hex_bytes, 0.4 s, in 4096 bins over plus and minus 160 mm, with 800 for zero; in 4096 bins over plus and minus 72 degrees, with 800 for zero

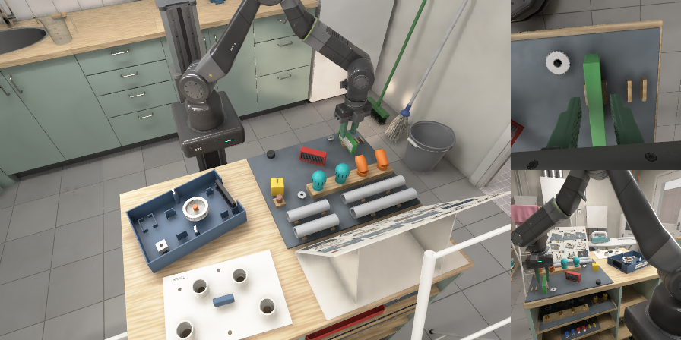R 292 734 821, 0 100 0, 95 0 33, 30. Base. Camera 800, -4 74 67, 100 5 0

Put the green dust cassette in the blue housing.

8007F6864800800800BA7800800800
